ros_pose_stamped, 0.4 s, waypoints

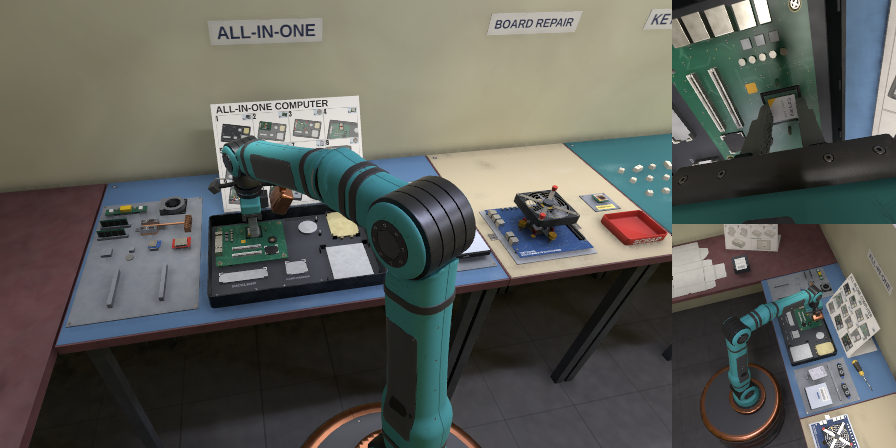R 579 346 25, 0 0 -100, 99 14 0, 29. Camera -293 213 786, 75 -8 -65, -7 -100 3
pose: {position: {x: 0.5790, y: 0.3456, z: 0.0246}, orientation: {x: 0.657, y: 0.754, z: -0.001, w: 0.002}}
gripper: {position: 0.0286}

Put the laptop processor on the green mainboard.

pose: {position: {x: 0.5791, y: 0.3452, z: 0.0232}, orientation: {x: 0.657, y: 0.754, z: -0.005, w: -0.001}}
gripper: {position: 0.0436}
